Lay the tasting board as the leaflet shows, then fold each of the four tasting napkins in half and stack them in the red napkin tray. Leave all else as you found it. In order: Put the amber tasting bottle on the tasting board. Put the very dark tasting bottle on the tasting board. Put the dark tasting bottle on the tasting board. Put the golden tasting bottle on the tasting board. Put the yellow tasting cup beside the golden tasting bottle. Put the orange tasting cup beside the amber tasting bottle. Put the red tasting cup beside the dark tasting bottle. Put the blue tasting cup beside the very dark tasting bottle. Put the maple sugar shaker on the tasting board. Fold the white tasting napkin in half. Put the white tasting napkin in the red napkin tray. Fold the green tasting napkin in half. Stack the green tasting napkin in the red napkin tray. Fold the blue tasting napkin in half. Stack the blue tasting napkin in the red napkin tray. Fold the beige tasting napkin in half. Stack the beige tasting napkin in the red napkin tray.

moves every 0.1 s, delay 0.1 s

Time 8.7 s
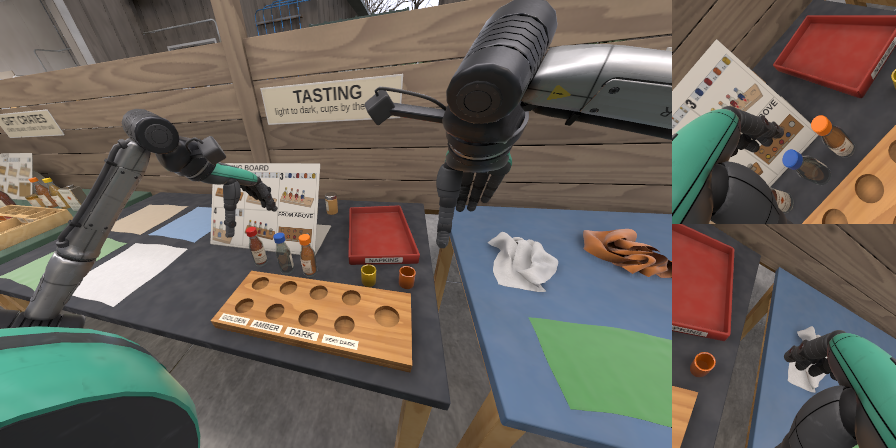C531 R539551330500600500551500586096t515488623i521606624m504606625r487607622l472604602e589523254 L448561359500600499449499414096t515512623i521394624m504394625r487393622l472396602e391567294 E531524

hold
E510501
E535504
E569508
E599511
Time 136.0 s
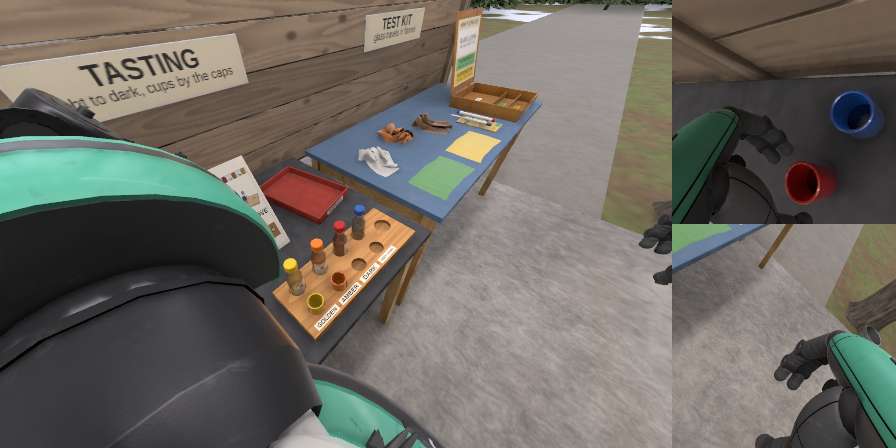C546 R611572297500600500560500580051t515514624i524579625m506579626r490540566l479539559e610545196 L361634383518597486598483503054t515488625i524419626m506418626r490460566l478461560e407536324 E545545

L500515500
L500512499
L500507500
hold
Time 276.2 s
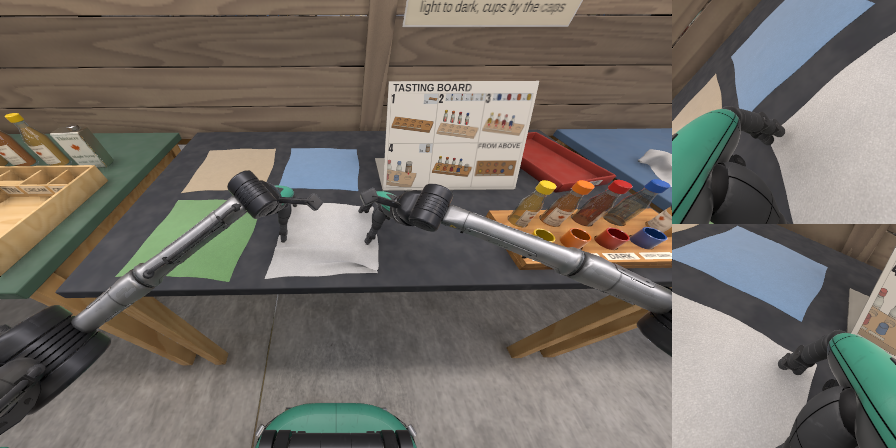C547 R519611353467594509498489599085t515496625i523595627m506598625r490540566l479539560e603567273 L467611356495599509493509401096t515511623i523394624m506393625r490460566l479461560e405584271 E500538

Ri500504498
Rt500503500i500507498m500498500
Rt500500499i500508498m501500500
Rt500499500i500504498m500501500
Rm500501500
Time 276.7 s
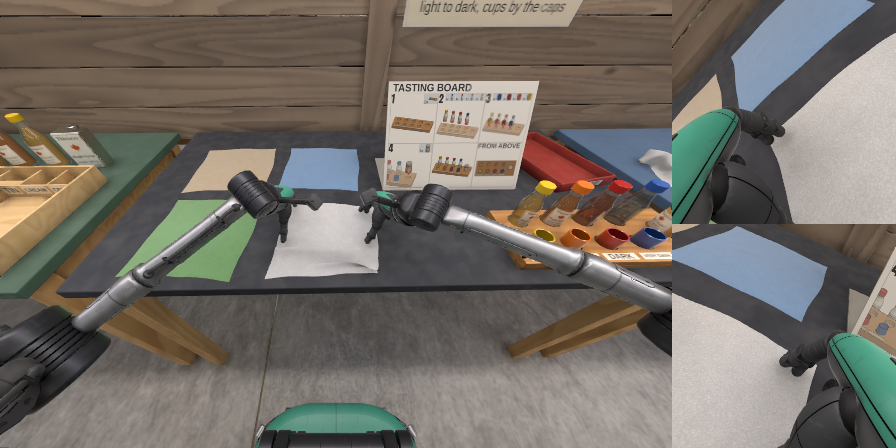C547 R519610353467594509498489599086t515498624i523600626m506597625r490540566l479539560e603567272 L467611356495599509493509401096t515512623i523394624m506393625r490460566l479461560e405584271 E500538

Ri500498499
Ri500498500
R501499496 L502499498
R501499486 L506499492
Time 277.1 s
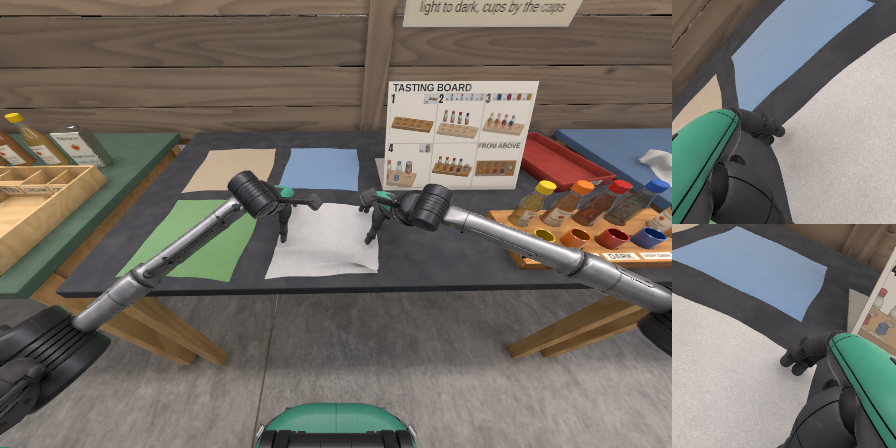C547 R519610353467594509498489599087t515496624i523598625m506597625r490540566l479539560e603567272 L467611356495599509493509401096t515512623i523394624m506393625r490460566l479461560e405584271 E500538

R501501482 L508501488
R501503488 L505503492
R500504496 L502504498
R500505500 L500504500
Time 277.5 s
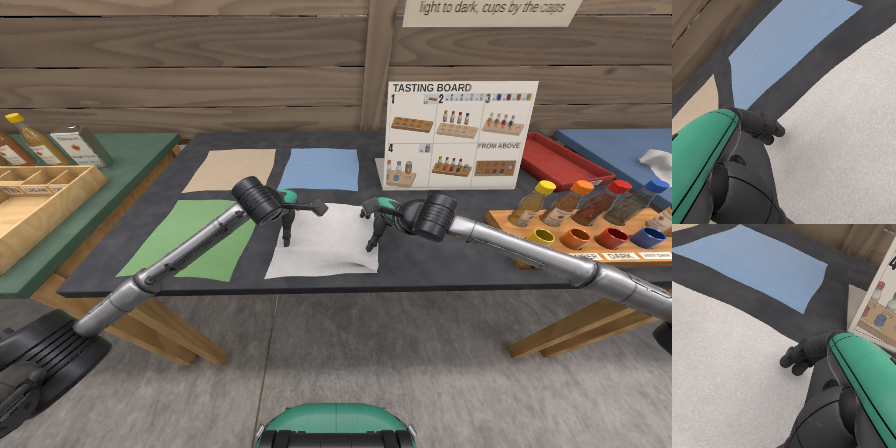C547 R519611348467594510498489599086t515496624i523597626m506597625r490540566l479539560e605567270 L469612353495599509493509401096t515512623i523394624m506393625r490460566l479461560e405585271 E500538

L500503500
Rt500501500
L500501500
hold
Rt499501500
hold
R500502501t499502500 L500501501t499500500
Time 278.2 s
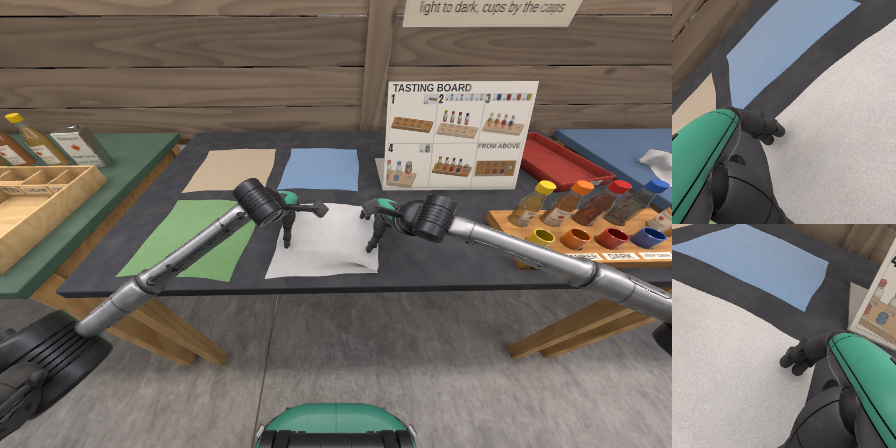C547 R519612348467594509498490599087t515495624i523597626m506597625r490540566l479539560e605567270 L469613353495600509493508401096t515512623i523394624m506393625r490460566l479461560e406585270 E500538

R500502503 L500501504
R500502505 L500501505
R500502507 L499501506
R500502507t499505501 L499501506t500497501
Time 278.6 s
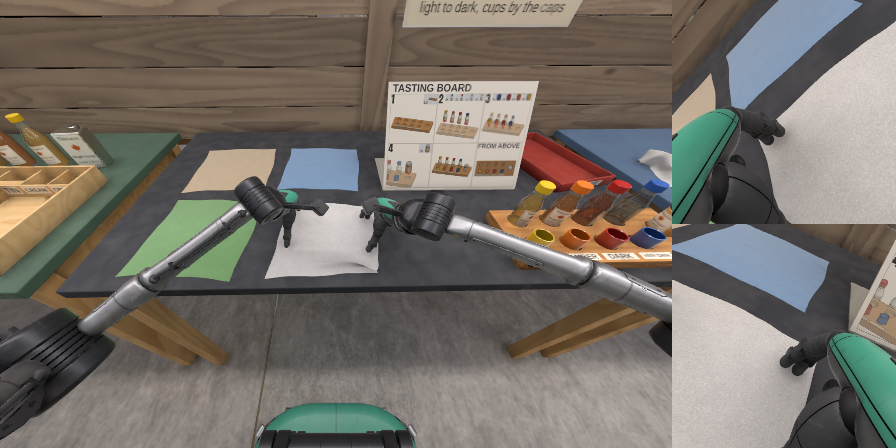C547 R519612349467594509498490599089t516493623i523597626m506597625r490540566l479539560e605568271 L469613354495600509493508401096t515515622i523394624m506393625r490460566l479461560e406585271 E500538

R500502507t498506502 L500500507
R500502506t498507502 L500500505t500496501
Rt498509502
Rt498511502 Lt501496501
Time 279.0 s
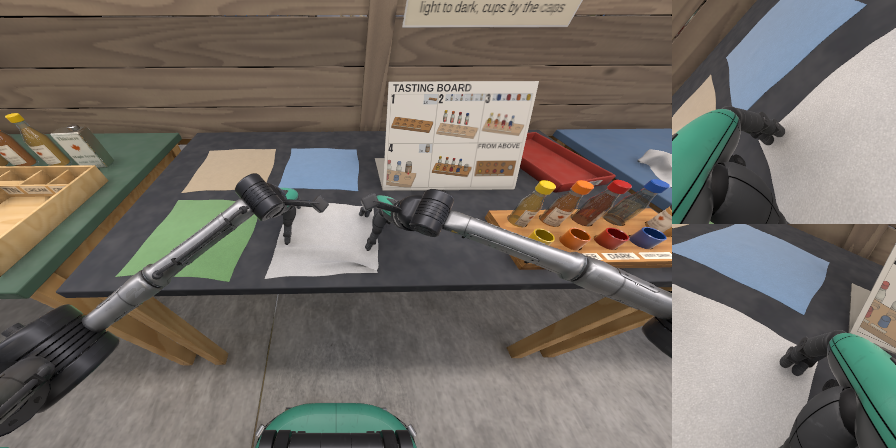C547 R519612351467594509498490600091t515491624i523597626m506597625r490540566l479539560e604568272 L469613356495600509493508401096t515513622i523394624m506393625r490460566l479461560e407585272 E500538

Rt498512502
L500501501
Rt498512501
Rt498512501
hold
Rt498510501
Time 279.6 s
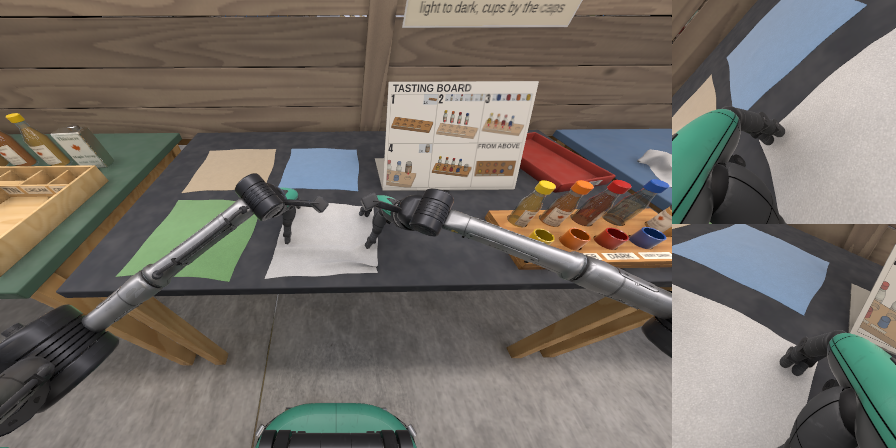C547 R519612351467594509498490600085t515497624i523597626m506597625r490540566l479539560e604568272 L469613356495600509493508401096t515512623i523394624m506393625r490460566l479461560e407585272 E500538

hold
hold
Rt498509501
hold
hold
hold
Lt501497500
Rt498508501
Lt501496500
hold
Lt501497501
hold
Rt497508501
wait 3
Lt501499500
Rt497507501
hold
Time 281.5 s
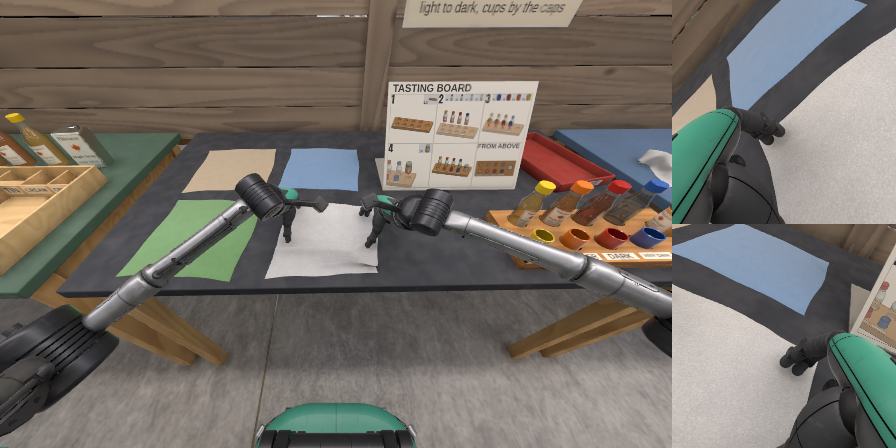C547 R519612351467594509498490600086t515497625i523597626m506597625r490540566l479539560e604568272 L469613356495600509493508401096t516509623i523394624m506393625r490460566l479461560e407585272 E500538

Rt497506501i501502500m500501500
R501500501t497500500i500503500m500507500 L500498501
R501497501t497496500i500508499m500509500 L500495501
R500496501t498494499i500506499 L500495501t500500501
Rt501493499i500504499 L500497500t499503500
R500499500t502495499 Lt499503500
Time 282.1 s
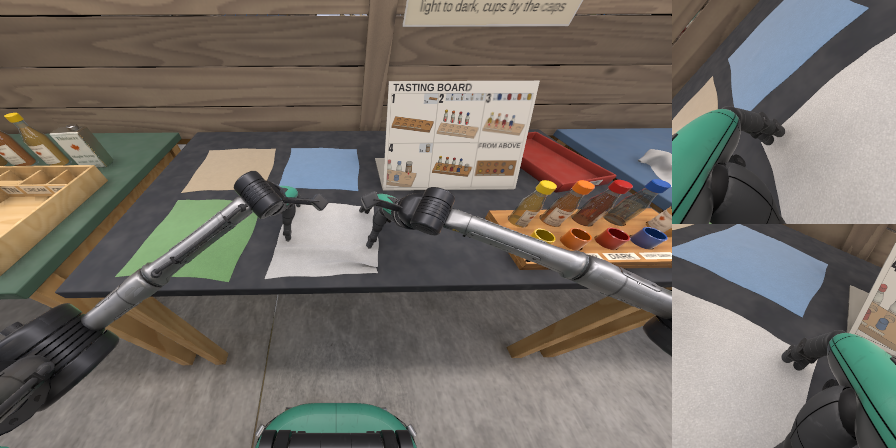C547 R519611351467594509498490599096t512493624i524605625m506606625r490540566l479539560e604567271 L469612356495599509493508401096t516508623i523394624m506393625r490460566l479461560e407585272 E500538

Rt502496499 Lt499503499
Lt499502500
L500500499
R500499497 L496500491
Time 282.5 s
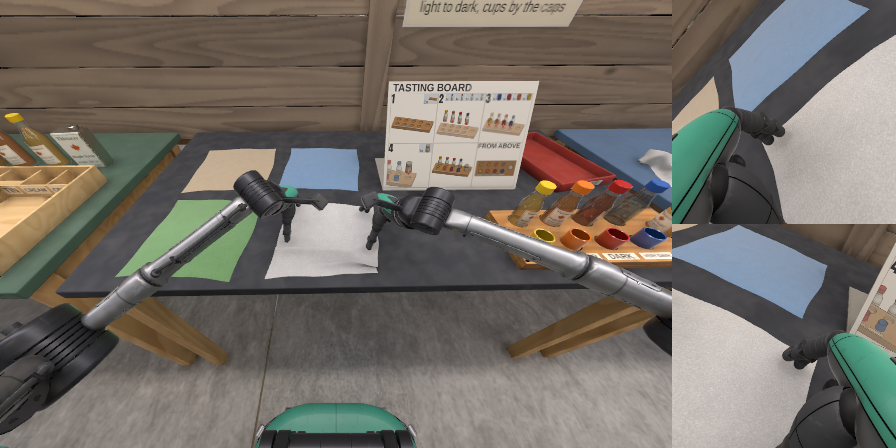C547 R519611351467594509498489599096t515488623i524606624m506606625r490540566l479539560e604567271 L469611356495599509493509401096t515512623i523394624m506393625r490460566l479461560e407585272 E500538

R500500494 L492500483e485498490
R499502495 L493502486
R499504498 L497505494
R500504500 L500505500
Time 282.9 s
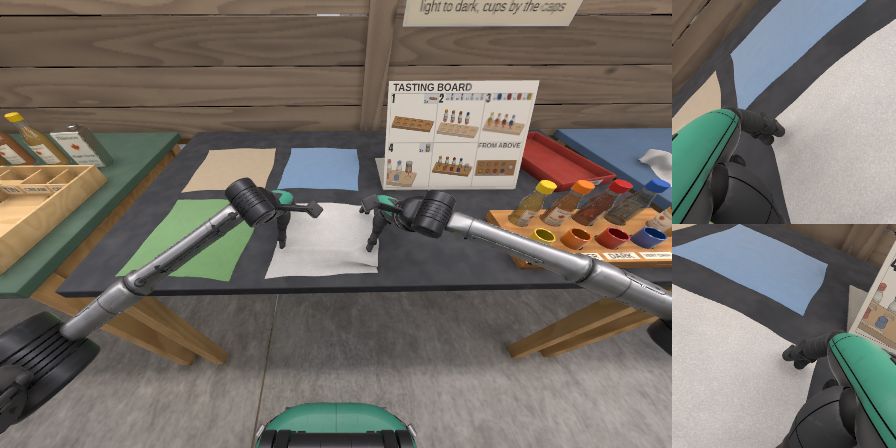C547 R519611350467594510498489599096t515488623i524606624m506606625r490540566l479539560e605567271 L467612352495599509493509401096t515512623i523394624m506393625r490460566l479461560e403584269 E500538

R500504500 L500504501
R500504499 L500503500
L500504499
R500504500t499501500
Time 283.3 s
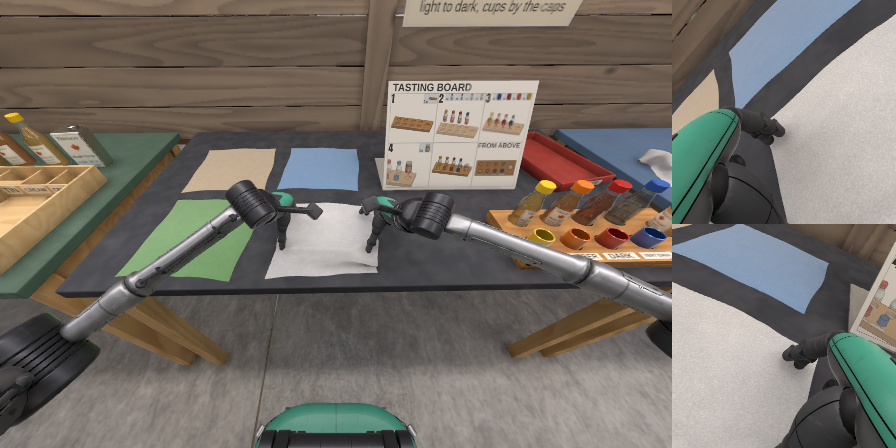C547 R519612350467594509498489599096t516488623i524606624m506606625r490540566l479539560e604568271 L466613352495599509493508401096t514513623i523394624m506393625r490460566l479461560e403584269 E500538

Lt501499500
hold
Lt502499500
Lt502499501
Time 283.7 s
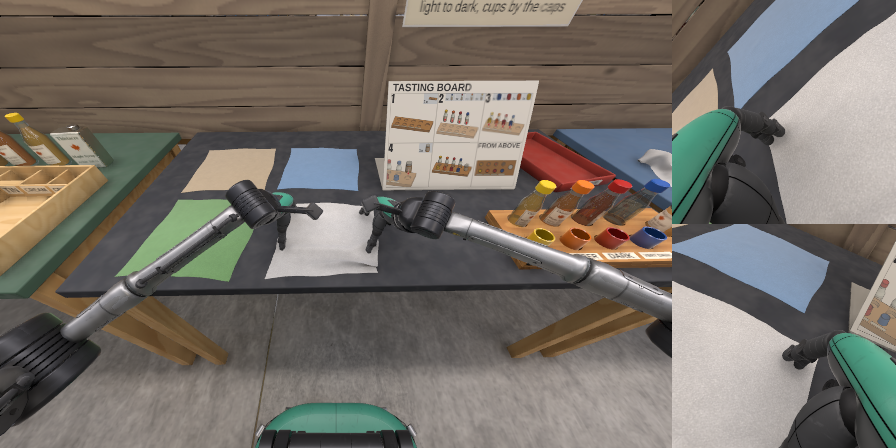C547 R519612350467594509498490599096t516487623i524606624m506606625r490540566l479539560e604568271 L467613352495600508493508401096t514513622i523394624m506393625r490460566l479461560e403585269 E500538

hold
hold
Rt498502501 Lt502499500
hold
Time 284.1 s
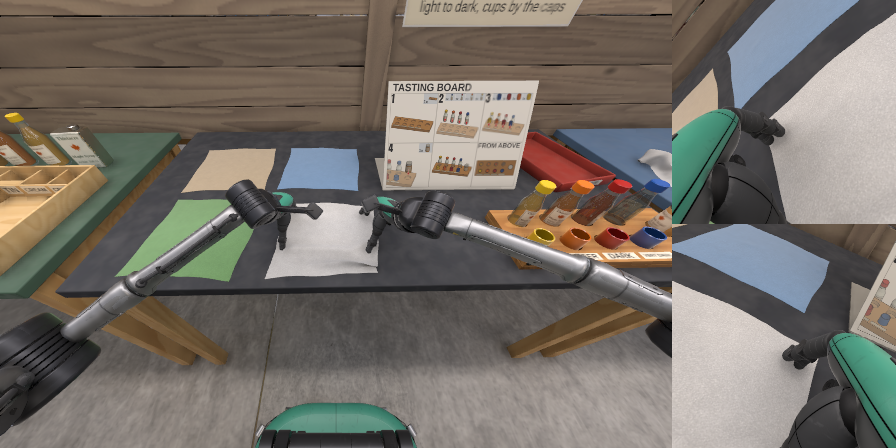C547 R519612350467594509498490600096t516487623i524606624m506606625r490540566l479539560e604568271 L467613352495600508493508401096t514512623i523394624m506393625r490460566l479461560e403584269 E500538

R499503502 L500503502t503499500
R499504504t498502500 L500503504t503498500
R500504505 L500503506
R500503506 L500503507
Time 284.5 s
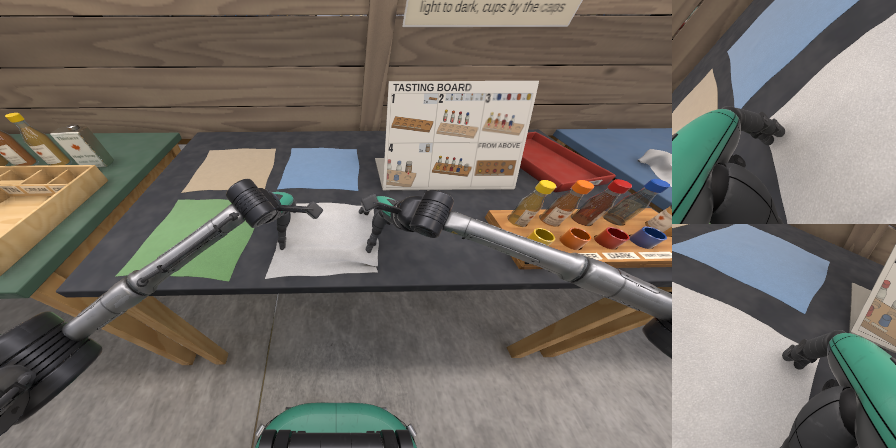C547 R519612351467594509498490600096t515485622i524606624m506606625r490540566l479539560e604568272 L466613352495600508493508401096t515514622i523394624m506393625r490460566l479461560e403584270 E500538

R500503507t498506501 L500503507t502495501
R500503507t498506501 L501503507t503494502
R501503507 L500503508t501494502
R501503508t497506501 L500503507t500495501
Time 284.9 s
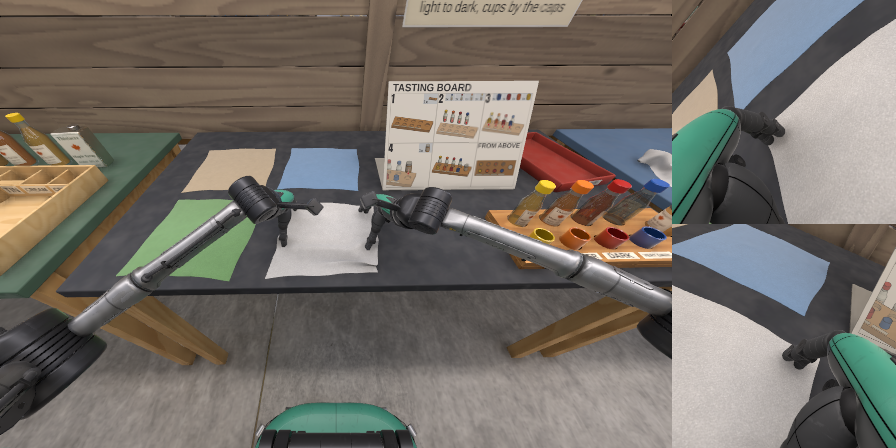C547 R519612353467594509498490600096t516487622i524606624m506606625r490540566l479539560e603568273 L467613355495600508493508401096t517514622i523394624m506393625r490460566l479461560e404584271 E500538

L500503505
Rt496506501 L500503504t499493501
Lt499493502
Lt499495501
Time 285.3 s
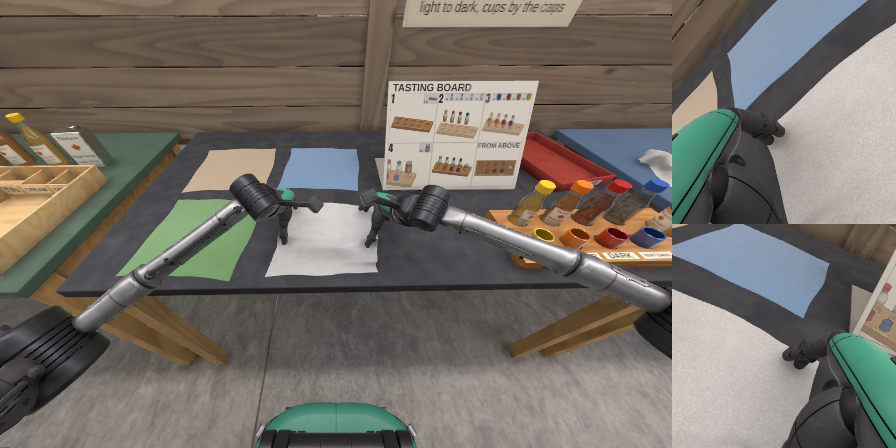C547 R519612354467594509498490600096t516487622i524606624m506606625r490540566l479539560e603568273 L467613356495600508493508401096t517513622i523394624m506393625r490460566l479461560e405584272 E500538

Lt499494501
Rt496505501 Lt499494501
Lt498494501
hold
hold
R501504502t496506501
Rt495506501
hold
hold
hold
Lt498495501
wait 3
L499503502501500500500
hold
Lt498495501
hold
hold
Lt497495501
hold
Rt495505500
hold
hold
Rt494505501
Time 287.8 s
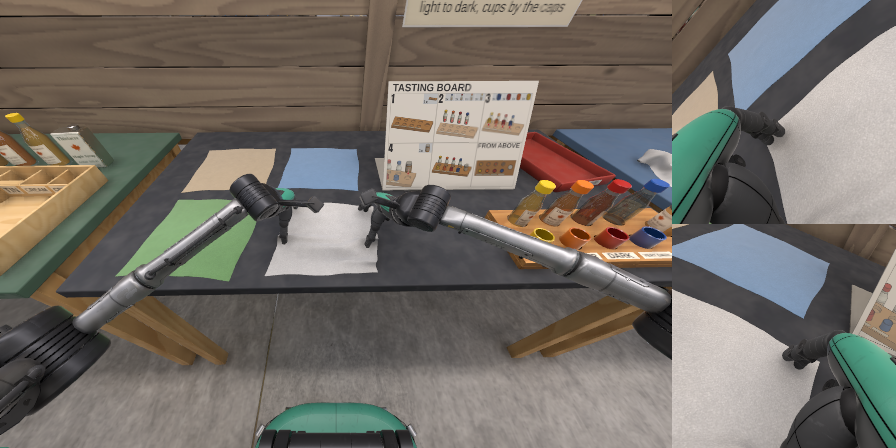C547 R518612354467594508498490600096t515488622i524606624m506606625r490540566l479539560e603568273 L467613356495600508494508401096t515512622i523394624m506393625r490460566l479461560e405584272 E500538

Rt495505501
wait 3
Lt498495501
Rt496505500
hold
hold
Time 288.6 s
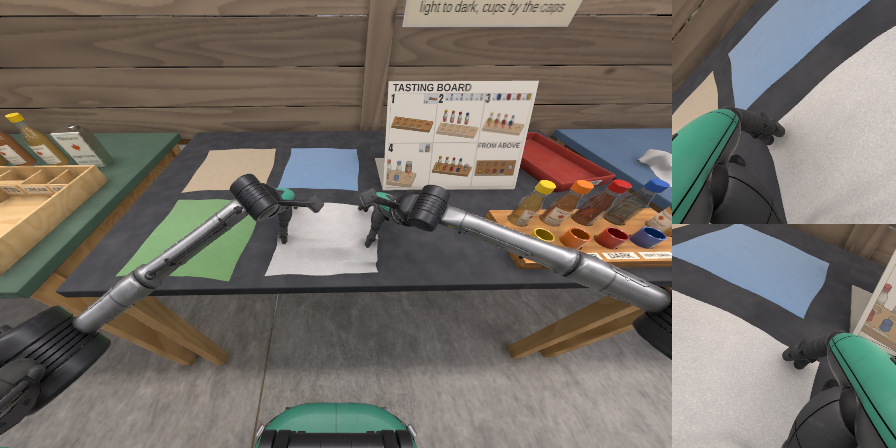C547 R518612354467594509498490600096t515488622i524606624m506606625r490540566l479539560e603568273 L467613356495600508494508401096t515512622i523394624m506393625r490460566l479461560e405584272 E500538

hold
Rt497505501
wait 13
Lt499495501
hold
hold
hold
R501505502 L499504502
R501506503 L499505502
R501506504 L499505504
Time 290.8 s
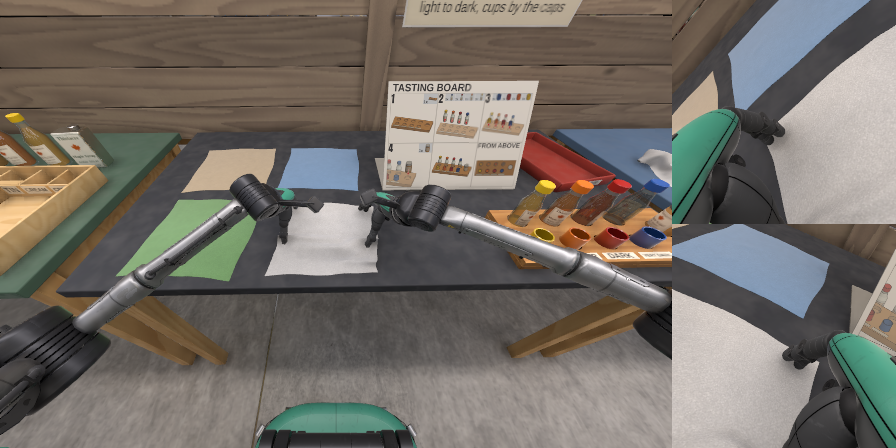C547 R519612354467594509498490600096t516488622i524606624m506606625r490540566l479539560e603568273 L467613356495600508493508401096t515512622i523394624m506393625r490460566l479461560e405584272 E500538

R501506506 L499505506
R501506508 L499505507
R501505509 L499505508
R500505508 L499504508
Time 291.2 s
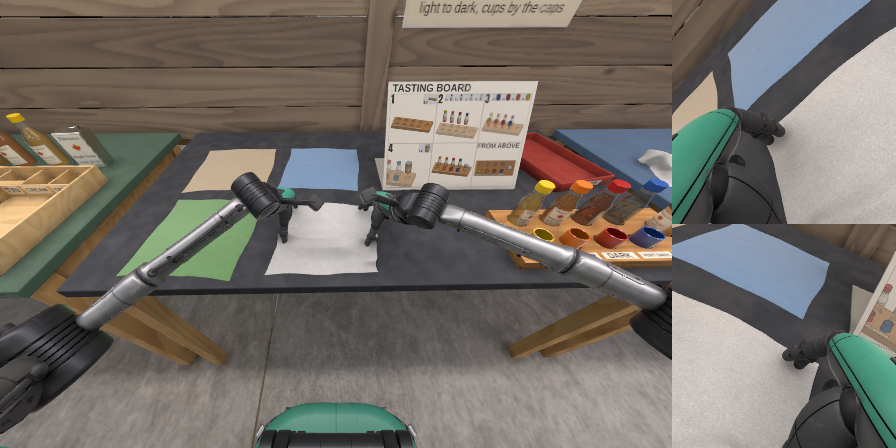C547 R519612356467594508498491600096t516486622i524606624m506606625r490540566l479539560e602568274 L467613358495600508494508401096t515513622i523394624m506393625r490460566l479461560e406584273 E500538

R500505508 L499504508
R501505508 L500505508
R501505508 L500505508
R501505509 L500504508
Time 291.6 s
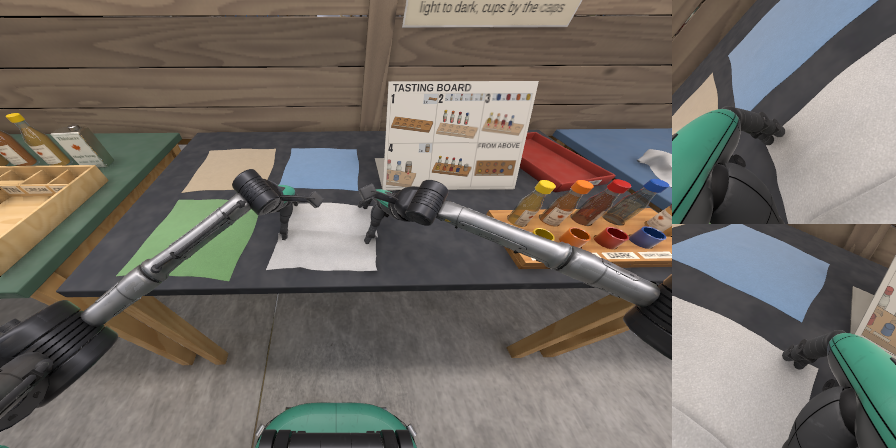C547 R519612358467594508498491600096t516486622i524606624m506606625r490540566l479539560e601568275 L467613360495600508493508401096t514512622i523394624m506393625r490460566l479461560e407584274 E500538

R501505509 L499504508
R501505508 L500504508
R501505507 L500504507t501494502
R501505506 L500504506
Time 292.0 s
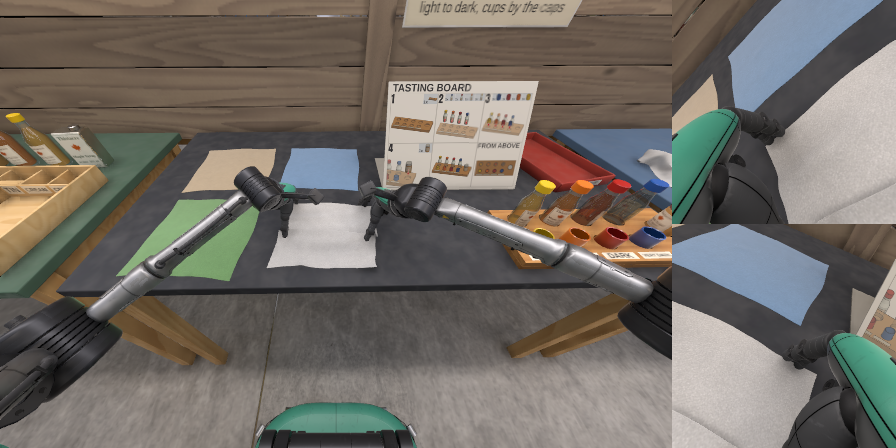C547 R519612360467594508498491600096t516486622i524606624m506606625r490540566l479539560e600568276 L467613362495600508493508401096t513512622i523394624m506393625r490460566l479461560e408584275 E500538

Lt502494502
Lt502494501
hold
hold
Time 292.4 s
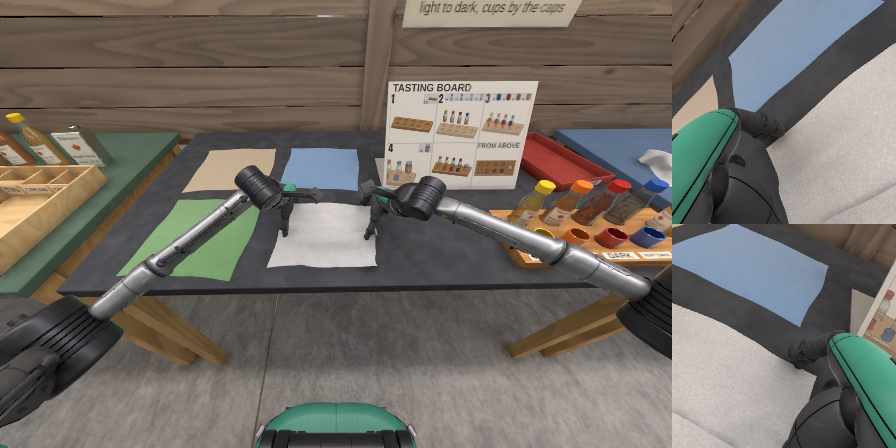C547 R519612360467594508498491600096t516486622i524606624m506606625r490540566l479539560e600568277 L467613363495600508493508401096t514513622i523394624m506393625r490460566l479461560e408584275 E500538

Lt502494502
hold
Lt503494502
Lt503494502
hold
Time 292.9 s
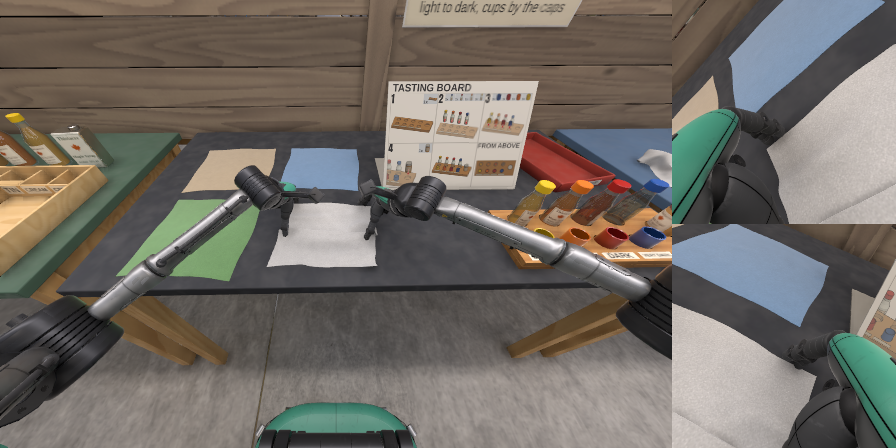C547 R519612360467594508498491600096t516486622i524606624m506606625r490540566l479539560e600568277 L467613363495600508493508401096t514513622i523394624m506393625r490460566l479461560e408584275 E500538

hold
hold
Lt503495501
hold
hold
hold
Lt503495501
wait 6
Lt504495502
hold
hold
hold
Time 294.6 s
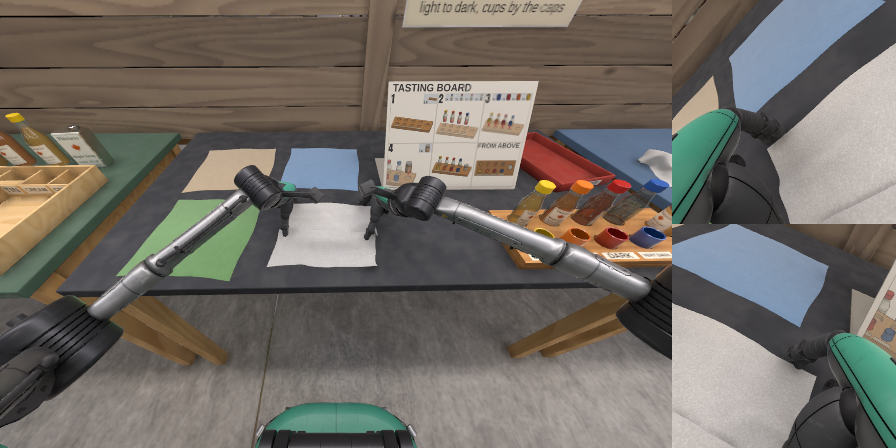C547 R519612360467594508498491600096t516486622i524606624m506606625r490540566l479539560e600568277 L467613363495600508493508401096t515513622i523394624m506393625r490460566l479461560e408584275 E500538

Lt504495501
hold
hold
hold
Lt503496501
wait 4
R501501503 L500500502
R501496503 L500496501
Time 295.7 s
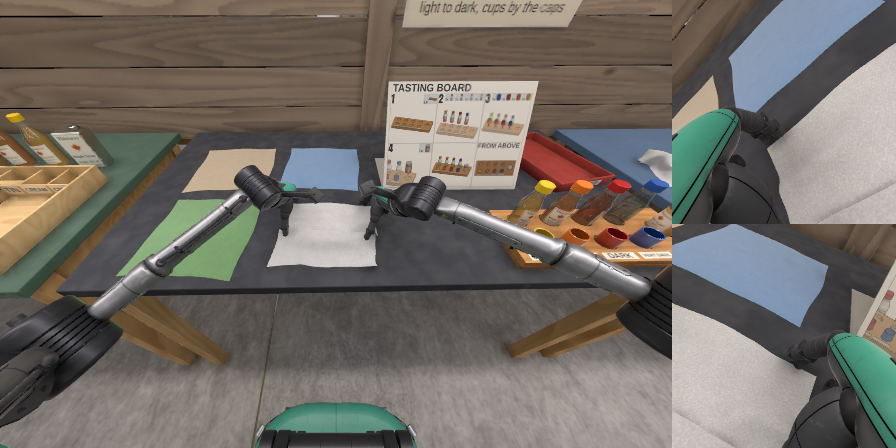C547 R519612360467594508498491600096t516486622i524606624m506606625r490540566l479539560e600568277 L467613363495600508493508401096t515512622i523394624m506393625r490460566l479461560e408584275 E500538

R500492502 L501492501
R500490500t499502500 L501490500t500499500
R500493499t502497501 L500493499t498503500
Rt502496500
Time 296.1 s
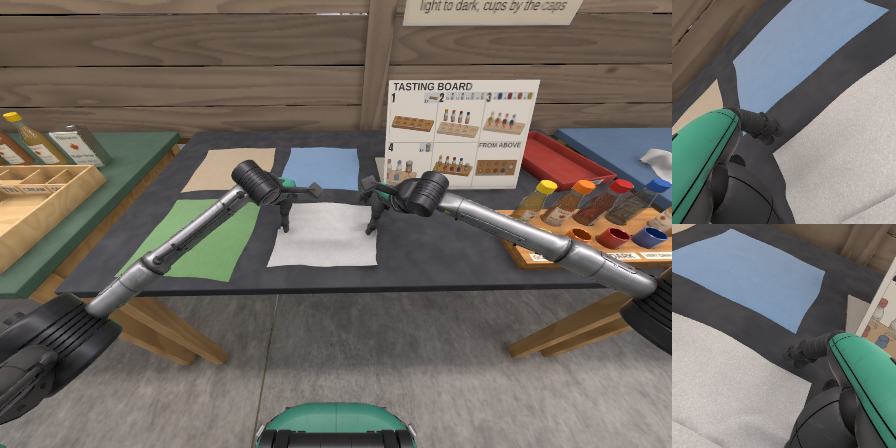C547 R519609360467594509498490599096t513492623i524606624m506606625r490540566l479539560e600567276 L467610362495599509493509401096t518509623i523394624m506393625r490460566l479461560e408583275 E500538

L500500500t498503500
Rt501498500
Rt501499500
hold
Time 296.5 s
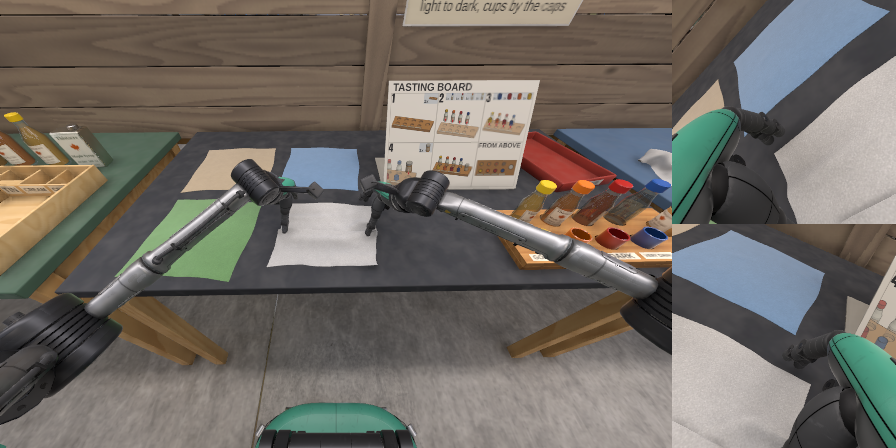C547 R519609360467594510498489599096t515488623i524606624m506606625r490540566l479539560e600567276 L467610362495599509493509401096t515513623i523394624m506393625r490460566l479461560e408583275 E500538

Rt500507502i500498501m500498500 Lt500496501i500504501m500502500
R500500498t500512502i500493501m500493500 L500500498t500491501i500512501m500508500
R500500496499500500500t500516501i500489501m500488500 L500500497t500486501i500516501m500513500
R500500495i500488500m500488500 L500500495499500500500t500487501i500513500m500512500
R500500494499500500500t500509500i500489500m500488500 L500500494i500512500m500512500
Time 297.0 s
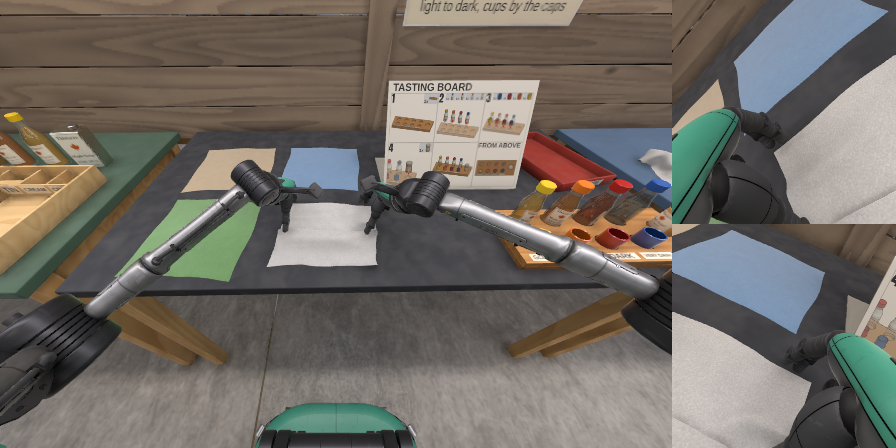C547 R519609360467594509498490599084t515499625i523598626m506599625r490540566l479539560e601567276 L467610362495599509493509401086t515505624i523406625m506401625r490460566l479461560e408583275 E500538

R500500494t500510500i500489500m500488500 L500501494499499500500i500513500m500512500
R500500494499500500500t500514500i500489500m500488500 L500501495499499500500t499498498i501513500m500512500
R500500494t500512500i500489500m500488500 L500500495499500500500t499493499i500505500m500512500
R500500494499499500500t500500499i500500499m500499500 L500500495499500500500t500490500i500504500m500506500
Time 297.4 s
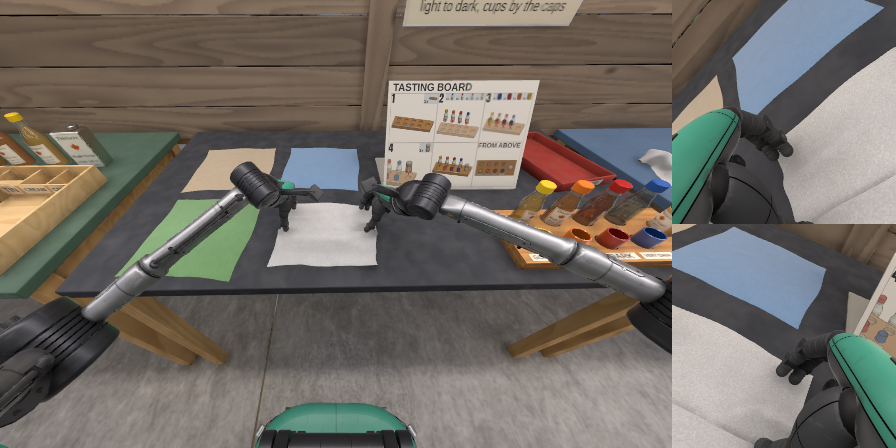C547 R519609357467594508498491600055t515513625i523583626m506583625r490540566l479539560e602567275 L467610359495600508494507400061t515495625i523422625m506417625r490460566l479461560e407583274 E500538

R500500494t501508498i500495499m500495499r500501498l500500499 L500500495t500489500m500505500
R500500494499500499500t500501500i500496500m500496500r500501500l500500499 L500500495499500500500t500499500i500501500m500501500
R500501494t500503500l499500500 L500500495t500491499i500506499m500507499r500500498l500500499
R500501495499500500500t500502500i500499500m500499500r500500501l500500501 L500500495499500500500t500497500i500501500m500502500r500500499l501500500
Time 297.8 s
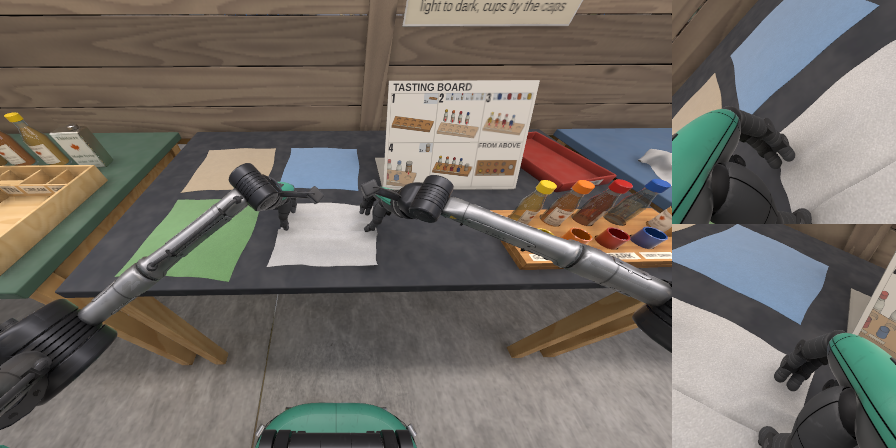C547 R519609355468594507498492600040t516521624i523576625m506576625r490540565l479539559e602566274 L467610357495600506494506400044t515485625i523426625m506425625r490460566l479461560e406583273 E500538

R500501495t501514497i500494499m500494498r500500498l500500498 L500500494t500495500l501500500
R500500494499500500500t500499500i500499500m500499500r500499500l501500500 L501500494499499500500t500493499i500502500m500502500l500500499
R500500494t499496501 L501500495t500499500i500499500m500499500r500500501l500500501
R500500494499500499500r500500501 L501500495499500500500l500500501
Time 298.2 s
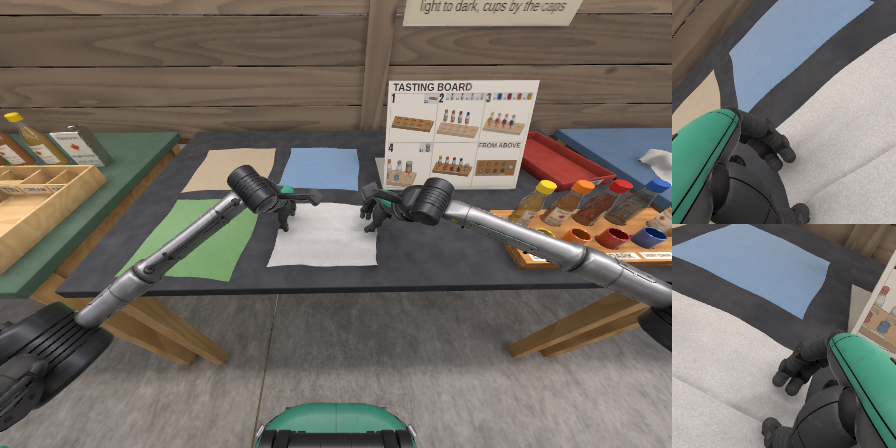C547 R519610352468595506498493600029t516528623i523572625m506571624r490540565l479539558e603566273 L467610355495600505495505400036t515479624i523428625m506428625r490460566l479461559e406584272 E500538

R500500494 L500500495498500500500
R500500494499499500500 L500500495
R500500494498499500500 L500500495
R500500494 L500500494499500501500
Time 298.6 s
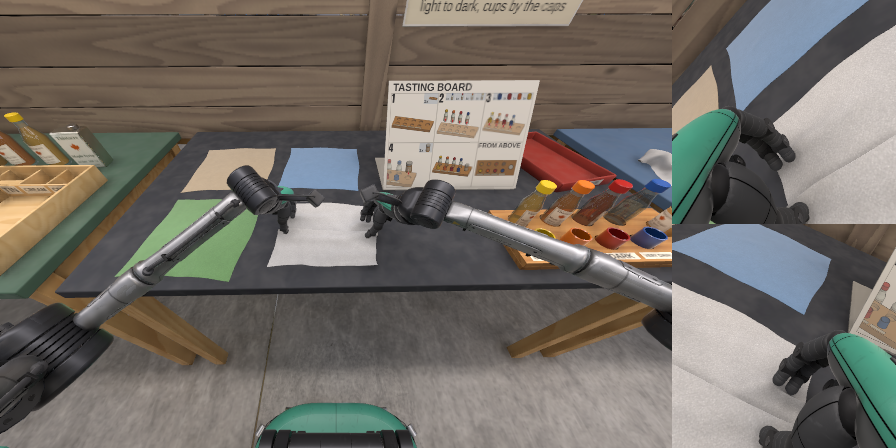C547 R519610350468595504497495600038t515521624i523574625m506573625r490540566l479539559e604566272 L467610353495600503495503400038t515480624i524427625m506427625r490460567l479461560e406584272 E500538

R500500494 L500500494
R500501494499500500500 L501500495499500500500
L500500497
hold
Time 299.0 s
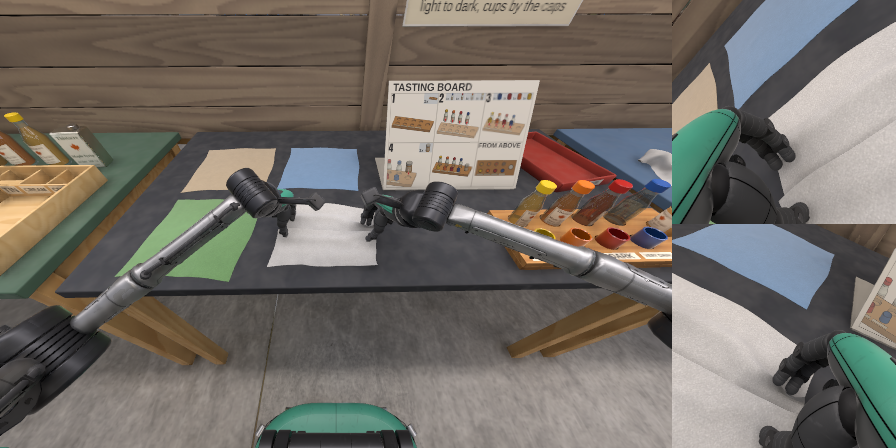C547 R519610347469595503497496600038t515521624i523574625m506574625r490540566l479539560e605566272 L467610350495600502495502400038t515480624i524427625m506426625r490460567l479461560e405584271 E500538

hold
hold
hold
R500496501498500498500t500495500i500504500m500504500 L500497500499499499500t500505500i500495500m500495500
R500493501496500497500t500490500i500510500m500510500 L500495501497499498500t500511500i500489500m500490500
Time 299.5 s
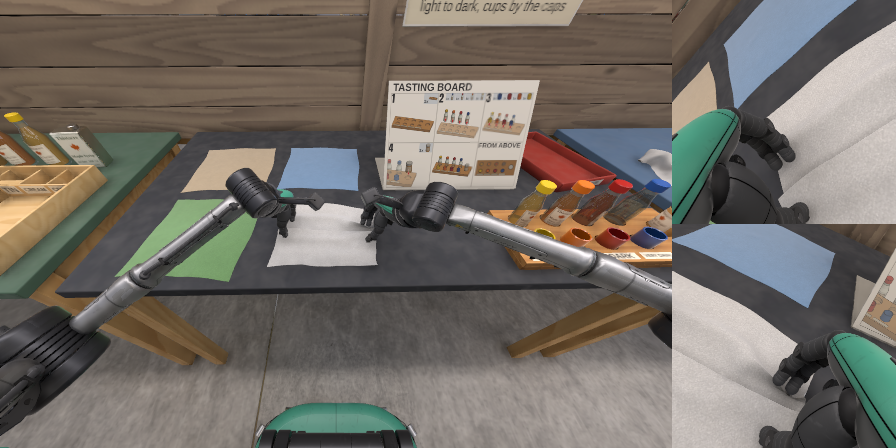C547 R519610347469595502497497600038t515521624i523574625m506574625r490540566l479539560e605566272 L467610350495600502495501400038t515480624i524427625m506426625r490460567l479461560e405584271 E500538

R499491502496500496500t500485500i500514500m500514500 L500493501496499498500t500515500i500485500m500485500
R499492503496500496500t500483500i500516500m500516500 L500494502496499498500t500517500i500483500m500483500e501495506
R499495504496500495500t500482500i500515500m500517500 L500496505497499497500t500517500i500483500m500483500
R499498505497500495500t501485499i500516499m500517500 L500498508497499497500t500517499i500486500m500483500
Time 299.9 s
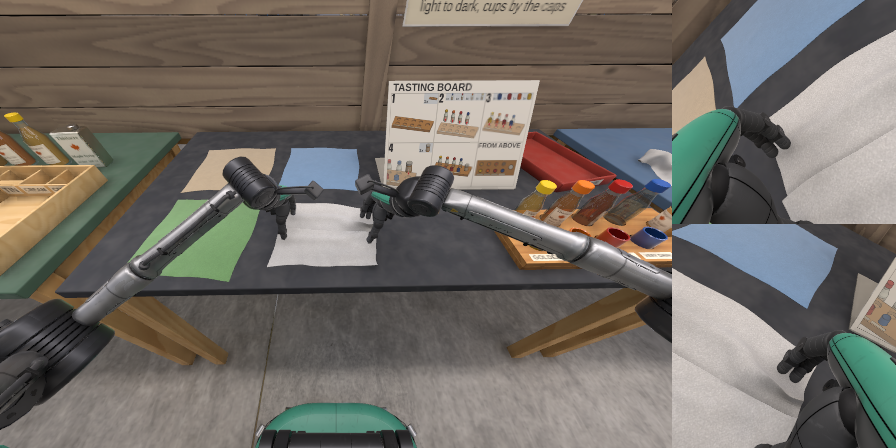C547 R519607348474597496497503600073t515503625i523591626m506591625r490540566l479539560e602564275 L467608351498600496497496400075t515498625i524408625m506408625r490460567l479461560e406583273 E500538

R498500506497499495500t500488498i500512499m500513500 L500499509497500497500
R498499507497499495500 L500500509497500497500t500506499i500495499
R498499507497500495500 L500500509497500497500
R498500506497500496500 L500500509497500497500
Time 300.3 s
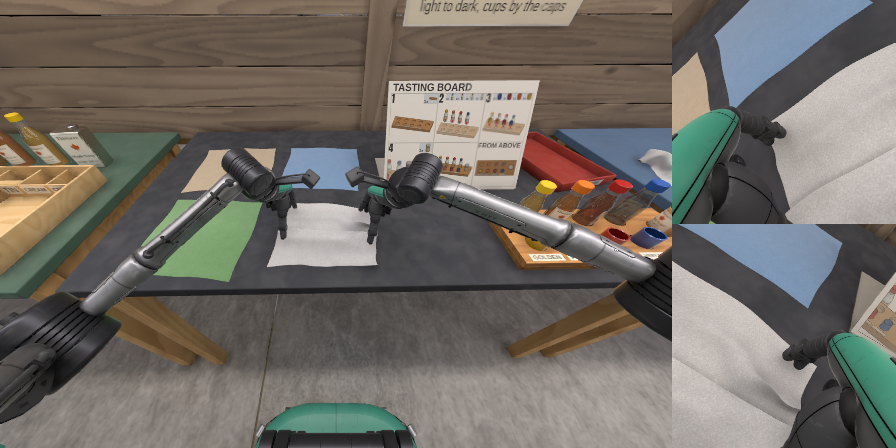C547 R518607350482598491497508600096t515489623i524606624m506606626r490540566l479539560e598563280 L467608354503600492497492400096t515512623i524395625m506394625r490460567l479461560e408582275 E500538

R499502503 L500501506
R500503501500500499500 L500504503
R500504500 L501505500
R500505500 L500505499
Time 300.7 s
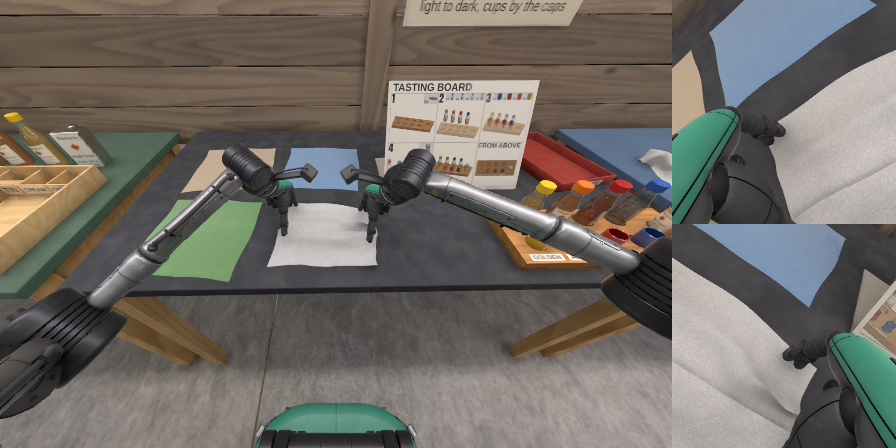C547 R518608352484598489497510599096t515488623i524606624m506606626r490540566l479539560e596563282 L467609357505599489497489401096t515512623i524394624m506394625r490460567l479461560e409582277 E500538

R500505500 L500505500
R500505500 L499504501
L500502500
hold
